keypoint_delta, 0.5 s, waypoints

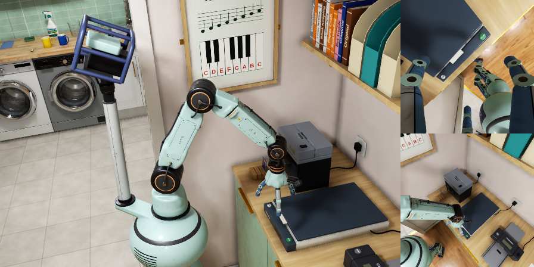R 222 1114 1294, 0 100 0, -89 0 -46, 142, tips 0 -82 146, 71 41 147, -71 41 147. Camera 1303, -4 51 86, 100 8 0

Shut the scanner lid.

R499492500499500500499498500t500500500i500500500m500500500
